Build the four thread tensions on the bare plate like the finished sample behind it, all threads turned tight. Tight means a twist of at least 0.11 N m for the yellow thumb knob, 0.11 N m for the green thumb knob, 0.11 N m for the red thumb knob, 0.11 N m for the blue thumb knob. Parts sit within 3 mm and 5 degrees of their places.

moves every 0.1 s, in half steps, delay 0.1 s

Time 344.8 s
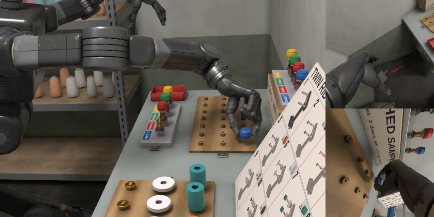C523 R546611483490573432599500486012t515528624i515565625m507545562r490542556l478542551e468551471 L484572640500600500401500488096t515512623i521394624m504394625r487393622l472396602e419560695

hold
hold
R498504501494500500500
R499510502485500498500
R499516502479500498500
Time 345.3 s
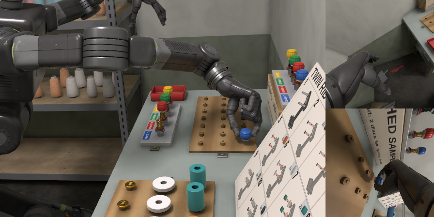C523 R547612483490572431599500486012t515528624i515565625m507545562r490542556l478542551e468551472 L484572640500600500401500488096t515512623i521394624m504394625r487393622l472396602e419560695

R499516502477500498500
R498514501485500498500
R500510500493500498500
R499506498
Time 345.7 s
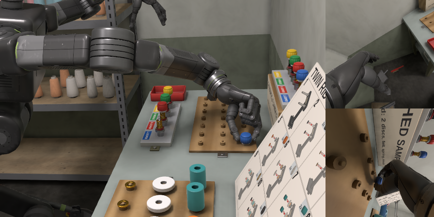C523 R547615483491563423599497486012t515528624i515565625m507545562r490542556l478542551e471553476 L484573640500600500401500488096t515512623i521394624m504394625r487393622l472396602e419560695

R498504501
hold
hold
hold
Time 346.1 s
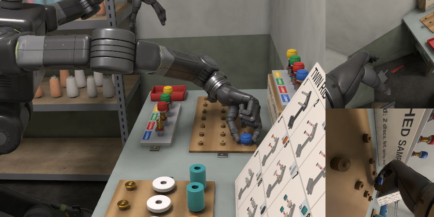C523 R547616484491562422599496486012t514528624i515565625m507545562r490542556l478542551e471554477 L484572640500600500401500488096t515512623i521394624m504394625r487393622l472396602e419560695

Rt502508498i501492498r500501500
Rt500503499i500497499
Rt500499500i500501500r500499500
Rt500499500i500501500r500499500
Rt500498500i500502500
Rt500498500i500502500
Rt501494500i501506500m500499502r500500501l500499501
Ri500505500m500499506r500499504
Ri500504500l500499504
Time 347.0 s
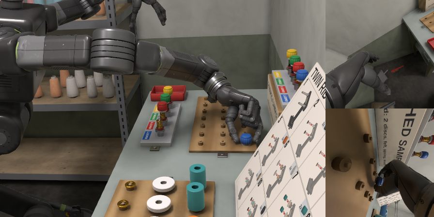C523 R547616483491562422599496486019t514523624i515571625m507545563r490542556l478541551e471554477 L484572640500600500401500488096t515512623i521394624m504394625r487393622l472396602e419560695

Rm500500506r500499507l501499503
Rt500499500i500501500m500500506l501499506
Rr500500504
Rm500500504r500500502l501499504
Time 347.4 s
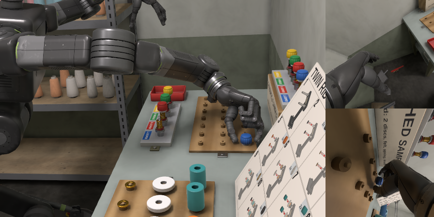C523 R547616483491562422599496486023t515520624i515573625m507544571r490540564l478540556e471554477 L484572640500600500401500488096t515512623i521394624m504394625r487393622l472396602e419560695

Rr500500502l500500502
hold
Rl500500501
hold
R498498499
hold
R499500496
hold
R498498499
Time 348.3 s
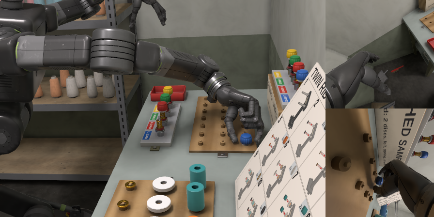C523 R547616483491562422599496486024t515520624i515574625m507544574r490540566l478539560e471554477 L484572640500600500401500488096t515512623i521394624m504394625r487393622l472396602e419560695

hold
hold
R499488498
R499474498
R498450499
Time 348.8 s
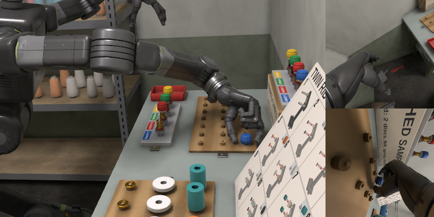C523 R547616483491562422599496486024t515520624i515574625m507544574r490540566l478539560e471554477 L484572640500600500401500488096t515512623i521394624m504394625r487393622l472396602e419560695

R498432501
R498412501
R498408499
R498414499
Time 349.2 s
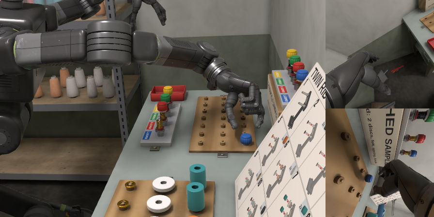C523 R547604483492562422599496486024t515520624i515574625m507544574r490540566l478539560e470548475 L484572640500600500401500488096t515512623i521394624m504394625r487393622l472396602e419560695

R498428499
R498448501
R498466499
R499482498
